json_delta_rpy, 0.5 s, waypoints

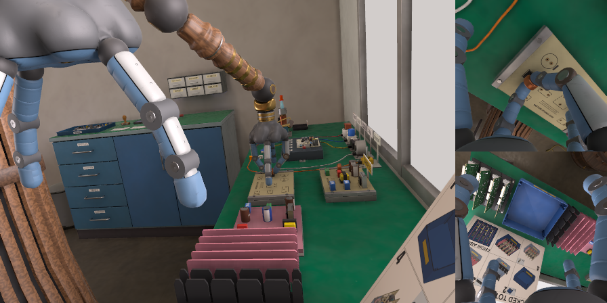R 707 -211 339, 0 0 -100, 0 100 0, 195, tips 0 -110 179, 109 0 179, 0 109 179, -109 0 179. L 521 632 50, 0 0 -100, 95 30 0, 6, tips 0 12 177, 116 0 177, 0 -13 178, -116 0 177. Base. Camera 973 -407 428, -50 83 -25, 87 48 -13

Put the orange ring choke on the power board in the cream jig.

{"right": {"position": {"x": 1.6, "y": 0.8, "z": -0.6}, "rotation": {"roll": -0.1, "pitch": 0.1, "yaw": 0.0}}, "left": {"position": {"x": -0.6, "y": -1.4, "z": -12.5}, "rotation": {"roll": -0.3, "pitch": -0.3, "yaw": 0.0}, "grip": 0.00, "thumb": {"thumb_x": 0.0, "thumb_y": -22.7, "thumb_z": -14.4}, "index": {"index_x": 0.1, "index_y": 0.0, "index_z": -0.1}, "middle": {"middle_x": -0.1, "middle_y": 33.9, "middle_z": -24.9}, "ring": {"ring_x": 0.4, "ring_y": 0.0, "ring_z": 0.2}}, "base": {"forward": 0.2, "left": -0.2, "turn_left": 0.0}}
